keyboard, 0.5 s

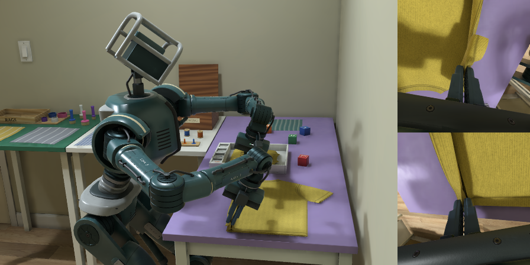R 65 682 1261, -39 92 8, 90 39 -18, 4. L 128 632 1521, -29 96 7, -93 -29 20, 4. Base. Camera 1497, -1 31 95, 100 5 0

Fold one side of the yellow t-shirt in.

R> d12 f2 s2 i1 j7 x4 L> d39 f16 s9 i1 j5
